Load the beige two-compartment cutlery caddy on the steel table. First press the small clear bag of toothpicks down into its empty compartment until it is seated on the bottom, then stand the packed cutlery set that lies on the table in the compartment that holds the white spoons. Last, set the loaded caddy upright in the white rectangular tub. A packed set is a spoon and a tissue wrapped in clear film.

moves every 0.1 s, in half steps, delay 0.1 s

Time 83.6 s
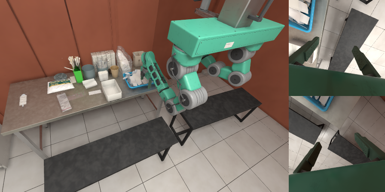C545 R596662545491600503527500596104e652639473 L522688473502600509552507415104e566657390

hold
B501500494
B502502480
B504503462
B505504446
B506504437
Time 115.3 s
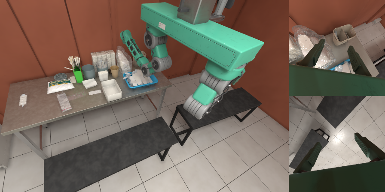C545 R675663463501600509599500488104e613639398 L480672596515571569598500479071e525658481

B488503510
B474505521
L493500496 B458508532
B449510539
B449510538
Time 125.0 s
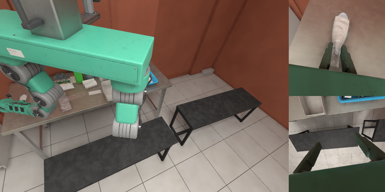C545 R502662466495600508582500557104e499639376 L268746444468571563589500546020e374669381

L500500500500500500490
L500500500500500500490
L500500500500500500490
L500500500500500500490
L500500500500500500492
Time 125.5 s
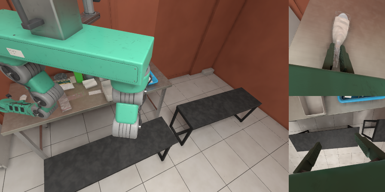C545 R502662466495600508582500557104e499639376 L268746444468571563589500545010e374669381

L500500500500500500495
L500500500500500500495
L500500500500500500495
hold
hold
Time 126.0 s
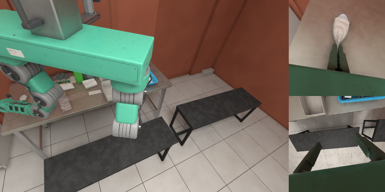C545 R502662466495600508582500557104e499639376 L268746444468571563589500546003e374669381

hold
hold
hold
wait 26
L500488500
L501474498
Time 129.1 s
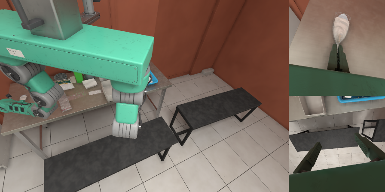C545 R502662466495600508582500557104e499639376 L268746444468571563589500546003e375669381

L508456496
L520448490498500499500
L536440480496500499500
L552438471
L566434461495500496500
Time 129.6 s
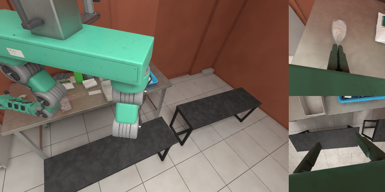C545 R502662466495600508582500557104e499639376 L274732441468572562589501546003e384667378

L578434454495500496500
L578432454493500496500
L580436455493500496500
L580432455493500496500
L582434451495502496500
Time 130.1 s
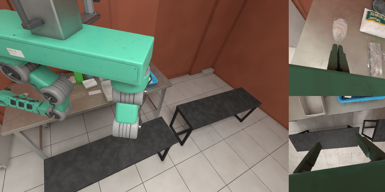C545 R502662466495600508582500557104e499639376 L294716430470576557589501546003e405660374

L582432451495502496500
L580436455495500496500
L577436458493500496500
L575442458493502496500
L563450464495502496500
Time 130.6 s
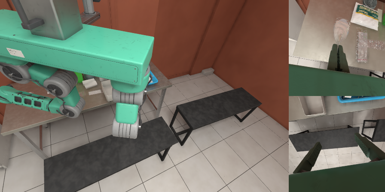C545 R502662466495600508582499557104e499639376 L313700418471580553589501546003e425652374

L547464473497500497500
L526480485
Le501528504
hold
hold
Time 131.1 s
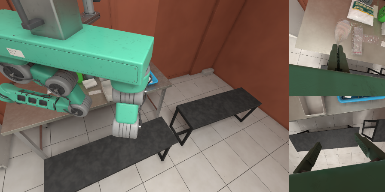C545 R502662466495600508582500557104e499639376 L319695415472581552589501546003e431653375

hold
B501499499
B506493495
B516482488
Le496512501 B526470481
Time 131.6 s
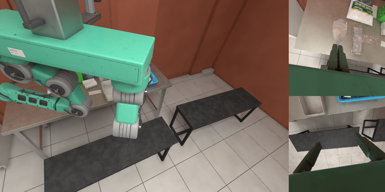C545 R506663467495600508583500556104e503640377 L322694418473581553590501544003e434653377

B533461475
B535459474
B532463476
B525472482
B514485490
